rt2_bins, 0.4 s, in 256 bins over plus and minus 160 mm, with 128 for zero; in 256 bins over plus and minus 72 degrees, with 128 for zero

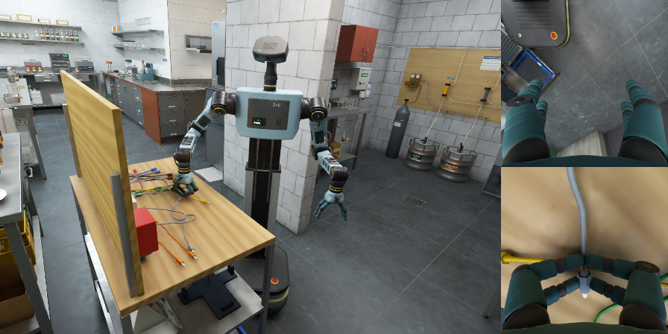R 243 -386 855, 5 -1 -100, -23 -97 0, 1, tips 19 -8 108, 19 9 108, -19 14 109, -19 -13 110. L 271 339 835, 0 0 -100, 0 100 0, 112, tips 19 66 131, 19 -66 131, -19 -66 131, -19 66 131. Base. Camera 1418 -18 1540, -92 -4 -39, -6 100 5

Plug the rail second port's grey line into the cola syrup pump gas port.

0 128 128 134 128 128 128 255 128 127 128 128 128 128 128 129 128 128 128 128 128 128 128 128 128 128 0 128 128 128 128 128 128 128 128 128 128 128 128 128 128 128
